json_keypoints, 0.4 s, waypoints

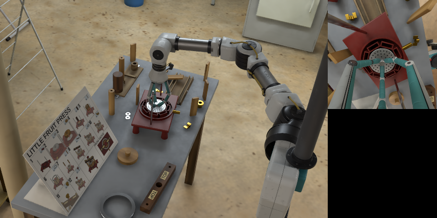R 615 -434 94, 0 0 -100, -65 76 0, 13, tips 0 -13 199, 11 6 199, -11 6 199. Base. Camera 103 976 1378, 24 -71 -66, -92 -37 7
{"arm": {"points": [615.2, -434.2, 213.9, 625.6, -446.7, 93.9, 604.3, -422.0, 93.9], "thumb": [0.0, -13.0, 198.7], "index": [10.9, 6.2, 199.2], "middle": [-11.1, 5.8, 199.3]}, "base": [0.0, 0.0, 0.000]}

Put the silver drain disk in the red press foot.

{"arm": {"points": [614.3, -434.3, 201.6, 620.7, -442.0, 81.6, 607.6, -426.8, 81.6], "thumb": [0.0, -3.0, 195.2], "index": [-3.6, -0.9, 193.1], "middle": [2.1, -3.0, 194.1]}, "base": [0.0, -0.1, 0.000]}
